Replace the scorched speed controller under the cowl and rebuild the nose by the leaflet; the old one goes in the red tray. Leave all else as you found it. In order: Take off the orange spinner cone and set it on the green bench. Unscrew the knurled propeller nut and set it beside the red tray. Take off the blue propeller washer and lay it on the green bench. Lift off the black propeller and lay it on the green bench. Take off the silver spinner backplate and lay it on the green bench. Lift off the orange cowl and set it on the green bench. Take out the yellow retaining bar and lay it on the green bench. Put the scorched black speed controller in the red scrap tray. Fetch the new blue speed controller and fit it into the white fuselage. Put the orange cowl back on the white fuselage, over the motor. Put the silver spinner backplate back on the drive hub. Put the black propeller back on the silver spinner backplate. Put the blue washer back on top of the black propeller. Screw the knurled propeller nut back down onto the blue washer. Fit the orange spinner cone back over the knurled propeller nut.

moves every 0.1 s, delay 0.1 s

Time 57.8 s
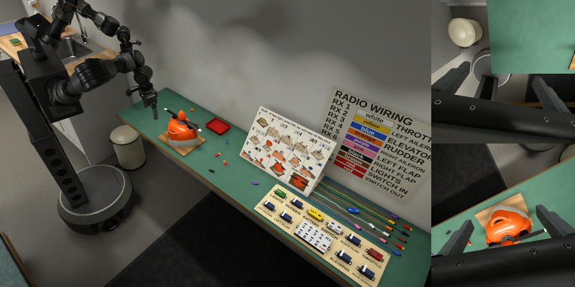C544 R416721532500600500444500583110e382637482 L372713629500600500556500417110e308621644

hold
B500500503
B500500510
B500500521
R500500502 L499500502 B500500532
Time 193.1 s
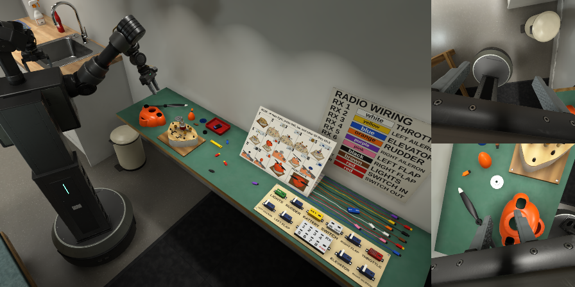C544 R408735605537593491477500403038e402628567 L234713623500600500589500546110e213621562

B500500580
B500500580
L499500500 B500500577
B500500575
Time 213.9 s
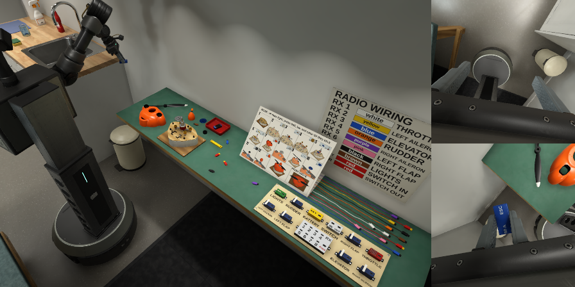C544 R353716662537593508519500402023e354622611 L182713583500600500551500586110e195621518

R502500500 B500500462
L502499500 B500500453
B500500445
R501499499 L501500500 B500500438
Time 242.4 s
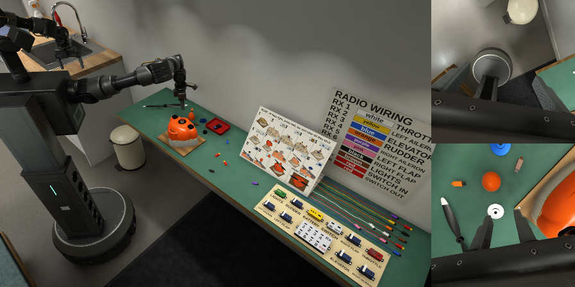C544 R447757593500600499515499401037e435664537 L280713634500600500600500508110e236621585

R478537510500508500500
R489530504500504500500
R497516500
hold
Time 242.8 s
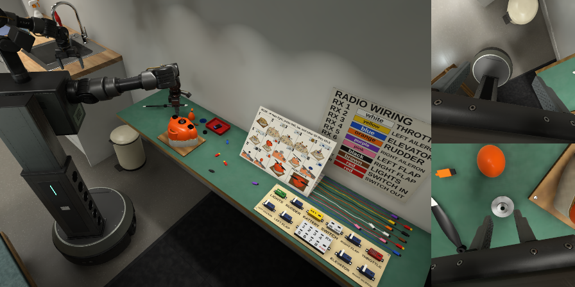C544 R439772597500600500504500400037e437676542 L281713634500600500600500508110e236621585

hold
hold
hold
R500510501
R501520501500500500497
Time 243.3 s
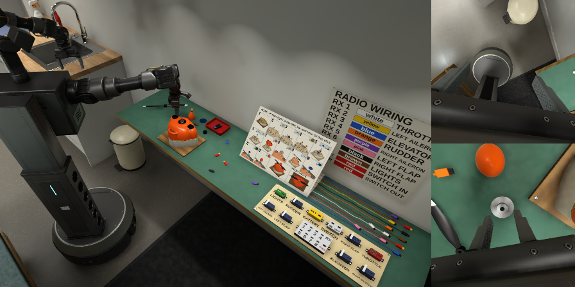C544 R439772597500600500504500400037e437677543 L280713634500600500600500508110e236621585

R501523501
R500518500
R500510500500500500497
R499503499
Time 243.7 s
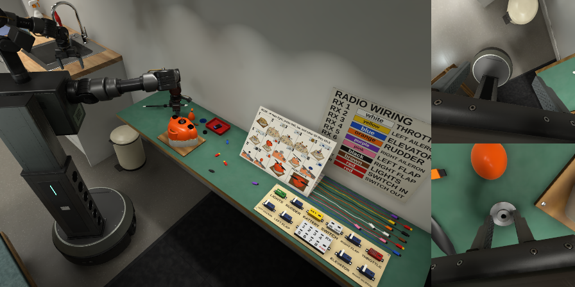C544 R440780597500600500504500400034e438680544 L281713634500600500600500508110e236621585

R499499500500500500497
hold
R500500500501500500497
hold
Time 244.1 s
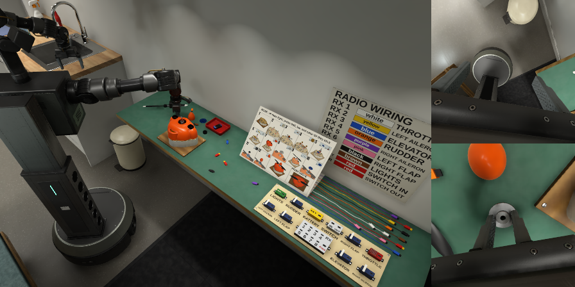C544 R440781597500600500504500400025e438681545 L280713634500600500600500508110e236621585

R500500500500500500497
hold
hold
R499489500
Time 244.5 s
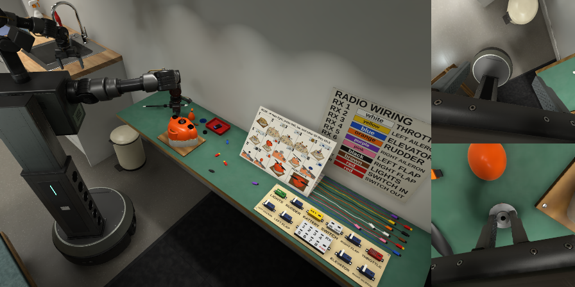C544 R440781597500600500504500400024e438681545 L281713634500600500600500508110e236621585

R500476498
R502459493
R504447485
R507442475
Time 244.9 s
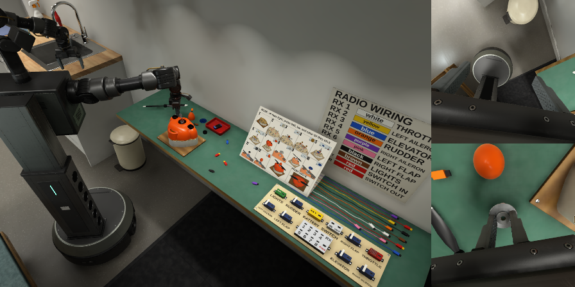C544 R440772596500600500504500400024e437674542 L281713634500600500600500508110e236621585

R509444464
R512450456e483457457
R514457450e481464454
R516464444
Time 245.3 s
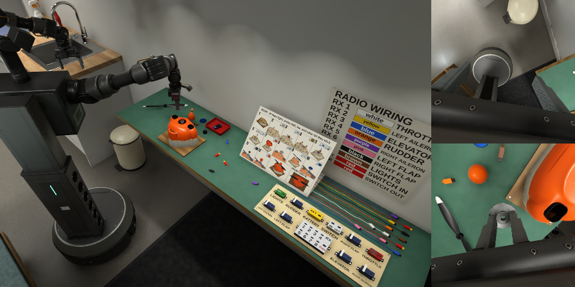C544 R444749582500600500504500400024e431655527 L280713634500600500600500508110e236621585

R517471442
R515481446
R513491454
R508502471
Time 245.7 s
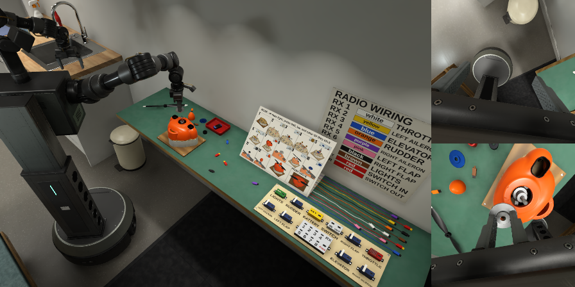C544 R450737559500600501504501400024e422644508 L280713634500600500600500508110e236621585

R504510487
R502509496
hold
hold
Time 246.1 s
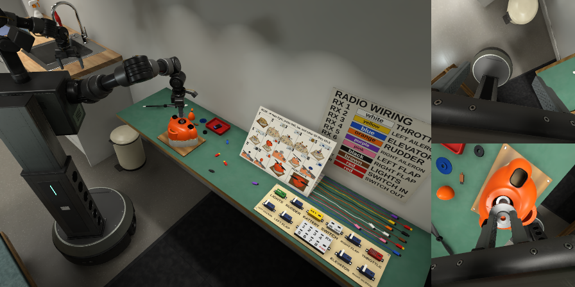C544 R452739551500600500504500400024e420644503 L281713634500600500600500508110e236621585

hold
hold
hold
R500502501500500500496
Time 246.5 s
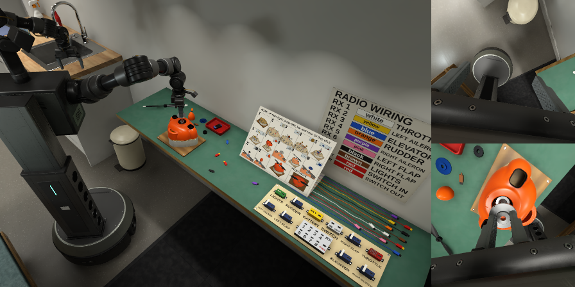C544 R452739551500600500504500400024e420644503 L280713634500600500600500508110e236621585

R500504501
R500505500
R500504500
hold
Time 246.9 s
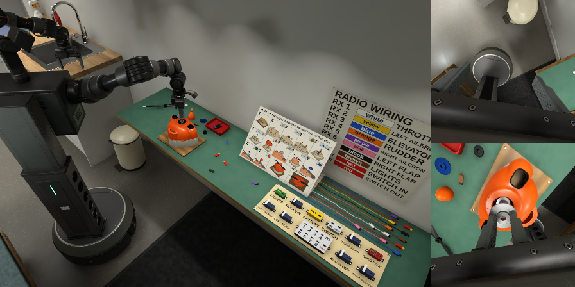C544 R452740551500600500504500400023e421645504 L281713634500600500600500508110e236621585

hold
hold
R499503500
R499507500500500499500
R499511500
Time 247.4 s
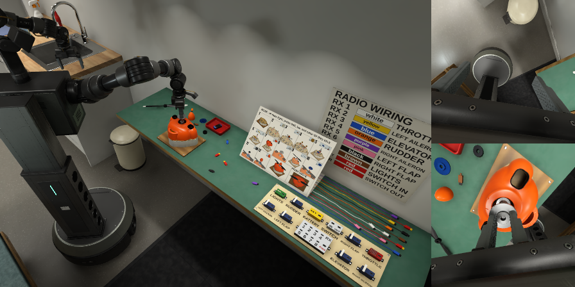C544 R452741551500600500504500400023e421645504 L280713634500600500600500508110e236621585

R500512500
R500512500
R499511500
R499509500
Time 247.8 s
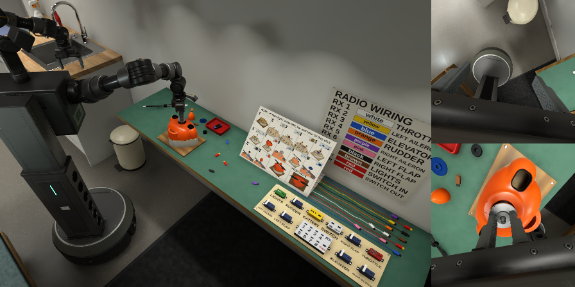C544 R452747551500600500504500400023e423649504 L281713634500600500600500508110e236621585

R500507500
hold
hold
hold
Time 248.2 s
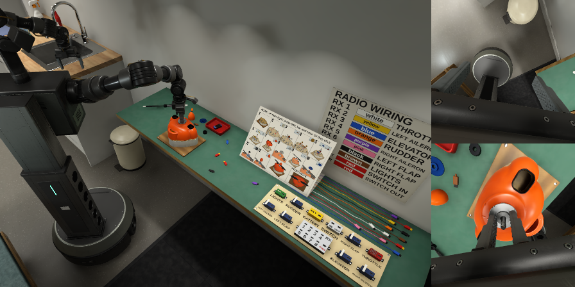C544 R452749551501600500504500400023e424650504 L280713634500600500600500508110e236621585

R499500500500500500515
hold
hold
hold
hold
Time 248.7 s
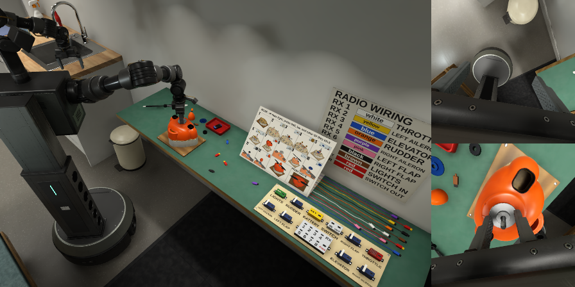C544 R452749551501600500504500400038e423650504 L281713634500600500600500508110e236621585

hold
R500489500
R499477501
R496466508
R491464516
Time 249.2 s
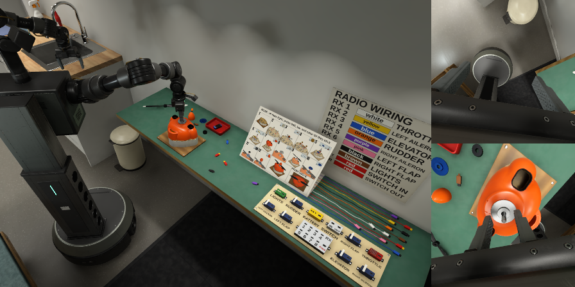C544 R452743552501600500504500400038e422647504 L281713634500600500600500508110e236621585

R484471530
R479484542
R475498551e513507534
R473508556500500501500
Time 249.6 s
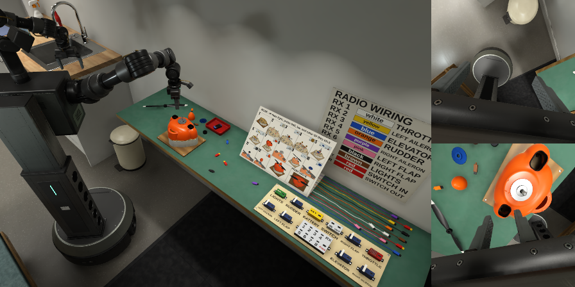C544 R444733568501600500504500400038e422642514 L280713634500600500600500508110e236621585

R472516556
R473520553
R474523551e512517550
R474525550e507516552
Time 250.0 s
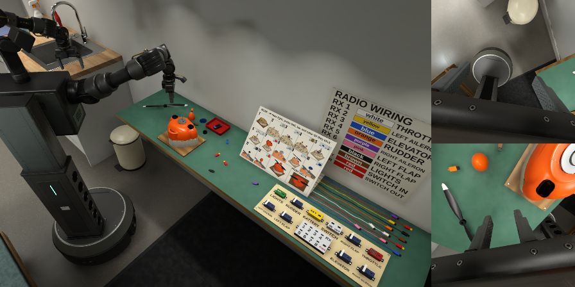C544 R433741591500600500504499400038e430650534 L281713634500600500600500508110e236621585

R476526547e506522550
R478526543e504524545
R480527541e499519545
R481528539
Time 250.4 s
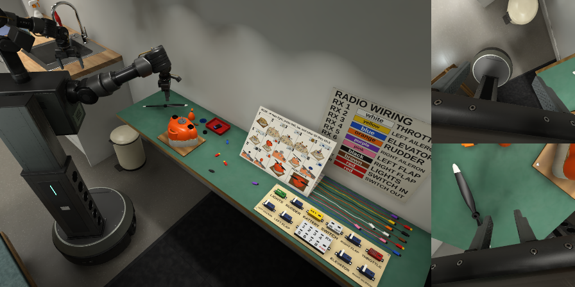C544 R425751608500600499504499400038e431657550 L281713634500600500600500508110e236621585

R481528538e485501549
R480531539e478496553
R481534538
R486531528
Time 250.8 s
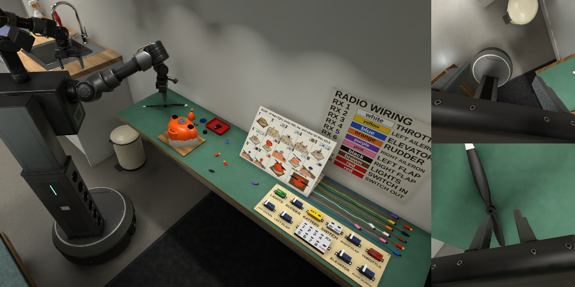C544 R417764624500600499504499400038e426659571 L281713634500600500600500508110e236621585

R492524516
R497513506
hold
hold
